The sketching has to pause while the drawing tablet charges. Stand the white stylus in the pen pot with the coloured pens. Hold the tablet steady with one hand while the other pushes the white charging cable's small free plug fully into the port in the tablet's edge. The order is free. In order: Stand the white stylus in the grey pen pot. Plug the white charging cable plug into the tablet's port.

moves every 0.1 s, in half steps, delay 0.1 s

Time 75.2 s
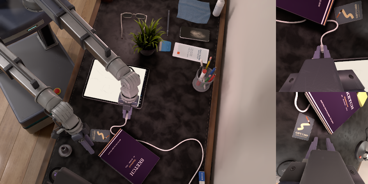C565 R471811332536587467514460409030e430756369 L507817369495597477402500521010e493756403

hold
L500498500500500500516
hold
hold
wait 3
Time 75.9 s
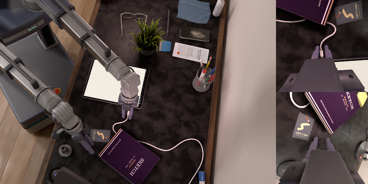C565 R471811332536587467514460409030e430756369 L507817369495597477402500521018e493756402

R500496502500498498500 L498494502496500501500
R501494504499496496500 L498490502486500502500
R503490508499494492500 L500482500477500505540
R506486515498490488500 L500476500471500506540
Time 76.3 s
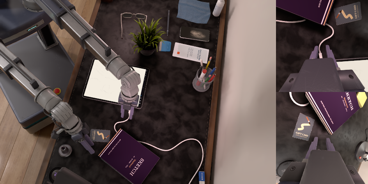C565 R471810332537587468515460409030e429756369 L507816369495597475402500521026e494756405

R513480522498486482500 L503472496471494506540
R520476531501484478500 L503472492475484509540
R524478533505482478500 L508474487478474511540
R524482531504484482500 L510476485482470514540
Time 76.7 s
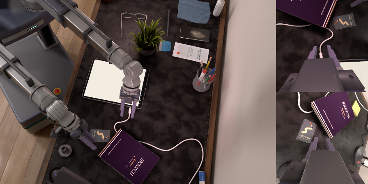C565 R474807336550582471518458411030e425756372 L508811369491589455401499516039e495756414

R525486528506486489500 L510476487484470516500
R523488525505488491500 L509476491483468518500
R523490523507488493500 L509478493485468518500
R521492523507488495500 L509478495487468520500
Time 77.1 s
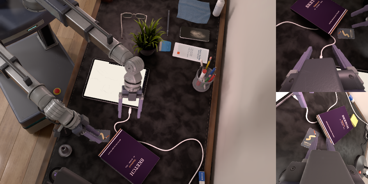C565 R479804342560577480523459412030e423756372 L510807366493582443401488495075e496756419

R521494521507488495500 L509480495489470521500
R521494521507488495500 L508480497489470523500
R521494521506490497500 L508482501491470523500
R521496521506490497500 L508482503491472523500
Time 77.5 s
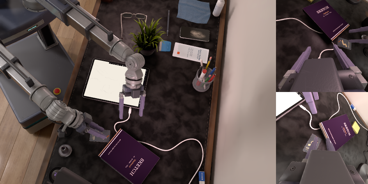C565 R484803346564576489529462412030e425756371 L512803365495576435407472475079e496756422

R519496521506488499500 L508484503493472525500
R519496521506488499500 L508486503493472525500
R519496521506488499500 L507486505495472526500
R519496521506488499500 L505486507494472527500
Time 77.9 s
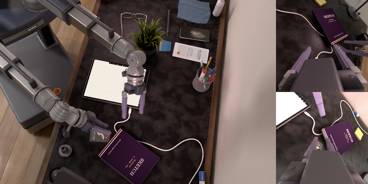C565 R488803351566575497536465413030e429756370 L514801365495571430421455459079e497756425

R519496521506488499500 L505488509496472528500
R519498521506488501500 L505490509496474528500
R519498521506488501500 L505492511498474528500
R518498519506488501500 L503494510498474528500
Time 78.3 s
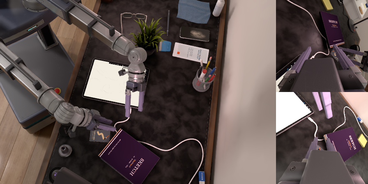C565 R493803355566575506543469415030e433756368 L515799367496568427440440447079e498756428

R518498519506486501500 L502494512500474528500
R517498521504486503500 L502494512500476530500
R517500521504486503500 L502496514502476531500
R515500520504486503500 L500498514502476529500
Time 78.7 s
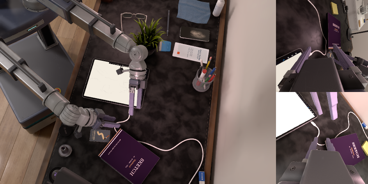C565 R497803359564575515551473418030e438756366 L516798369495567426465430438079e499756431

R516500518504486503500 L498500516502476529500
R514500518504486503500 L498500516504476531500
R514500516504486503500 L500502518504476531500
R514502518503484504500 L500504518506476529500
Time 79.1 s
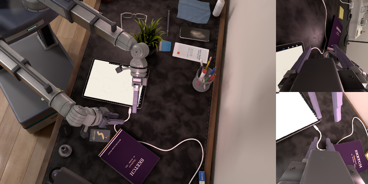C565 R500803362561576522558475423030e443756365 L516798372494568427488426433079e500756433

R514502518501484504500 L499506520508476529500
R512502516501484504500 L497506520508478529500
R510504515501484504500 L497506522508478529500
R510504513501484506500 L497508522510476530500
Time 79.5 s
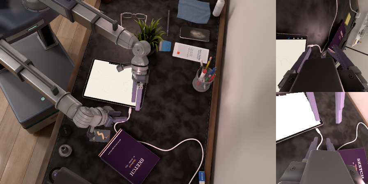C565 R503804366556577530567478429030e449756363 L516799376491570429516430430079e501756435

R510504513501486506500 L497508522512476528500
R509504511499486506500 L497508522512476528500
R507504511499484506500 L497508524513476526500
R507506511499482506500 L497510524513476526500
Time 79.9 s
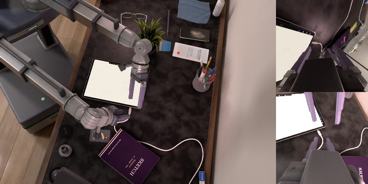C565 R506806369548580536576482438030e456756362 L516802381488573433544444430079e503756437

R507506511499484506500 L497512524515476526500
R505508509497484508500 L499512526515474524500
R503508506497484508500 L499512526515474524500
R503508504497484508500 L499512526517474522500
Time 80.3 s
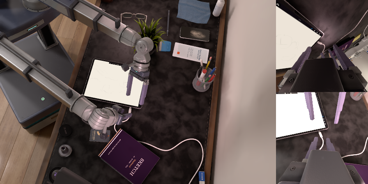C565 R507807371540582541584485447030e462756361 L516804386486578439565461435079e504756438

R502508502497484508500 L500514526517474522500
R500510502495482509500 L500514526517472521500
R500510500495482509500 L502512527518472519500
R500508498494482511500 L502512527518472517500
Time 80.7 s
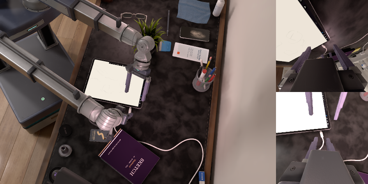C565 R508810371530585543590490458030e469756360 L516808391484582445582480446079e505756439

R499508496492484511500 L506512527518470517500
R497508494492484511500 L506512527520468515500
R495508493492484511500 L507510523517472512500
R495506493493486509500 L506508517513478508500
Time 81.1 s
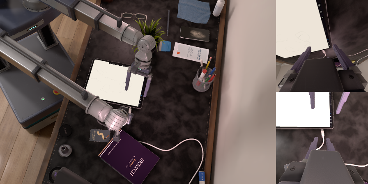C565 R508812371518589541595495470030e476756359 L517811397485587453593497464079e505756440

R497504496495490507500 L506504513509482505500
R497502496495494505500 L505502509508488503500
R498500498497496504500 L503500506506492503500
R498498498
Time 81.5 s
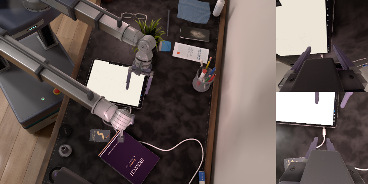C565 R507813369509592539597500477030e481756359 L519812400487590458597503476079e506756440

R498498500500498500500 L498498502500498500500
hold
hold
R498498500 L500498500500500500500
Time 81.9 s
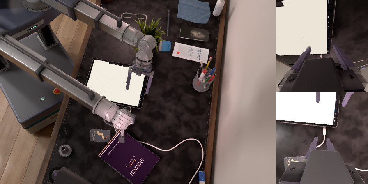C565 R507813369508592538598500479030e481756359 L519812400487590459598504479079e506756439

hold
hold
hold
R505498511500498500500
R509498523498494500500
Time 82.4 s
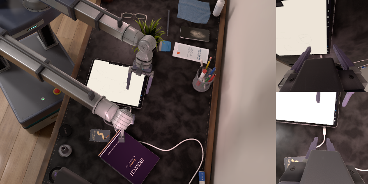C565 R507813369508592539598500479030e481756359 L519812400487590459598504479079e506756439

R514502534496488499500
R516504534492488501500
R513508526488492502500
R504508513484496502500
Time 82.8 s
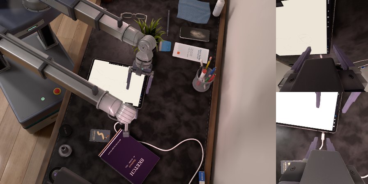C565 R510814374506593537599500484030e485756366 L519812400487590459598504479079e506756439

R500508502484498500500
R498506500484500500500
R498504500486500502500
R498502500488500500500
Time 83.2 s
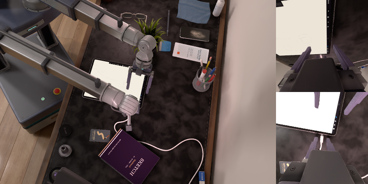C565 R511816377504596527599500487030e487756373 L519812400487590459598504478079e506756439

R498500500492500501500
hold
R500498500498500500500
hold
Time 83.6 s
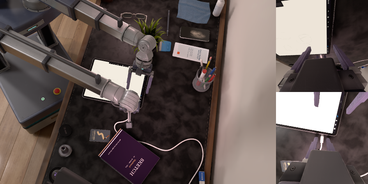C565 R511817377503598520599500487030e487756376 L519812400487590459598504479079e506756439

R498496502500500500470
R498496500
hold
hold
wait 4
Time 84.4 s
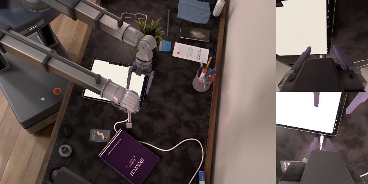C565 R511817376503598520599500487030e487756376 L519812400487590459598504478079e506756439

hold
hold
hold
hold
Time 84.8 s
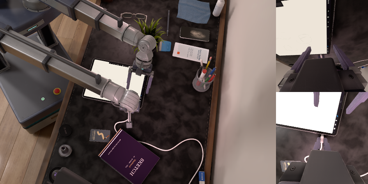C565 R511817376503598520599500487011e487756376 L519812400487590459598504478079e506756439

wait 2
R498492500508500499500
R498486502519500496500
R497480504529502496500
R495472507535504497500
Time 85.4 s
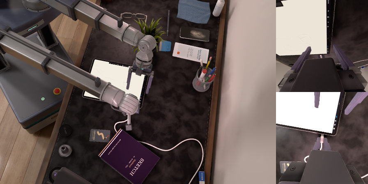C565 R511816377504596528599500487010e487756373 L519812400487590459598504478079e506756439

R487468518535512497500
R477466533531520496500
R470466542529526496500
R468466546527528498500
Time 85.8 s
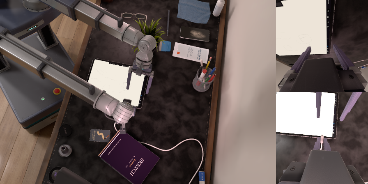C565 R508810381511587549597501477010e482756365 L519812400487590459598504479079e506756439

R465466548524530499500
R463468548524532501500
R459470549522532503500
R457472549520532505500
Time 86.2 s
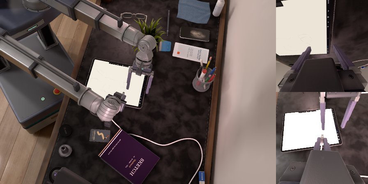C565 R501804391523577559590506457010e468756368 L519812400487590459598504478079e506756439

R455476550519534507500
R455480550517534508500
R453484550513536508500
R451490548511536510500
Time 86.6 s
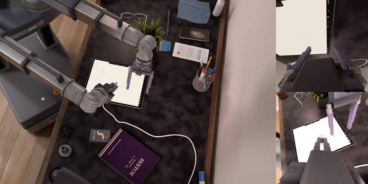C565 R492800402535571562576517438010e452756376 L519812400487590459598504478079e506756439

R447496547509536511500
R445502547506534513500
R446508543502534514500
R444512541500536514500
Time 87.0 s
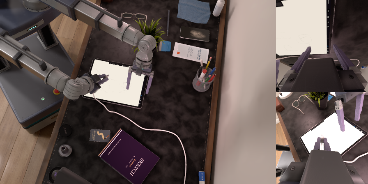C565 R482800412544571556557526422010e436756389 L519812400487590459598504478079e506756439

R443516535496536516500
R441520532492536515500
R444524527488534515500
R442524523486532514500
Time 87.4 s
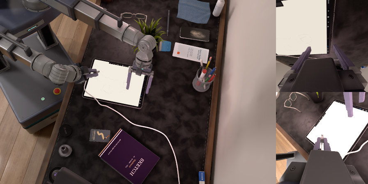C565 R471804419549577541531528409010e420756404 L519812400487590459598504478079e506756439

R443524517486532516500
R446524513484532516500
R451524507480530515500
R455520502478528515500
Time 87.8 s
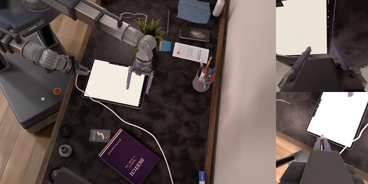C565 R461809422548585524510522403010e409756419 L519812400487590459598504478079e506756439

R462518499480528515500
R468516498480528515500
R478512497484524514500
R488506498488518511500
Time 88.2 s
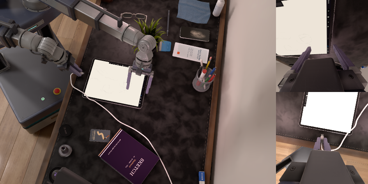C565 R452813423539592499486505401010e404756431 L519812400487590459598504478079e506756439

R496502497493512507500
R498500500
R498500500500502502500
R498498500500502502500
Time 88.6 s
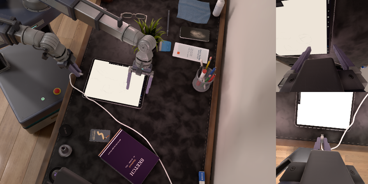C565 R451814422535593492479500402010e405756435 L519812400487590459598504478079e506756439

hold
hold
R500500500501500504500 L498500500502500500500
R500504498503500508500 L498500502504500501500
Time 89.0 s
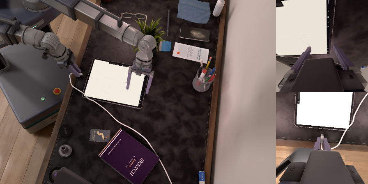C565 R451814422534594492478499402010e406756435 L519812400487590459598504479079e506756439

R501506496502498512500 L498504502506500499500
R501508496504498513500 L500506500508500497500
R502508498504500515500 L498506500510500497500
R504506499504500515500 L498508500512500498500
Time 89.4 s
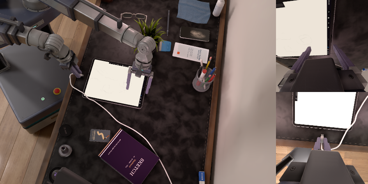C565 R451816422526596495479500402010e410756434 L519814401488592463598504479079e506756438

R508504497503500510500 L498508500512500498500
R508502497501500506500 L498508500512500498500
R508500497 L498506500512502498500
L496504499510502497500
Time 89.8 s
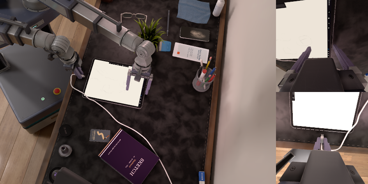C565 R453817421520598496479500402010e417756432 L519816401489595471598505479079e505756433

R502498500 L496502499506500499500
R500498500 L498500500504500499500
L498500500
L498500500502500500500
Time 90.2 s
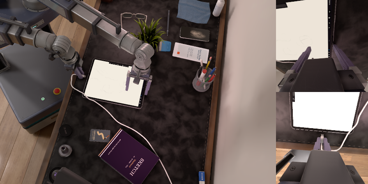C565 R454817421520598496479500402010e418756432 L518816401490597476598505479079e504756431

hold
hold
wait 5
R504500499500500502500
R510500497
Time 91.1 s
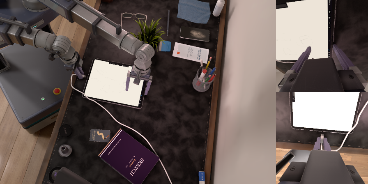C565 R454817421520598496479500402010e418756432 L518816401490597477598505479079e505756430

R512500498502500502500
hold
R502498498
hold
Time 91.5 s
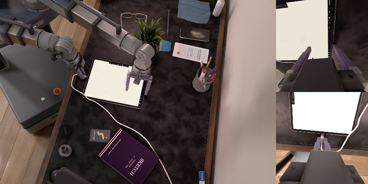C565 R456817421518598496479500402010e421756431 L518816401490597477598506479079e505756430

R500498500
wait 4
R500498500500500498500
hold
hold
hold
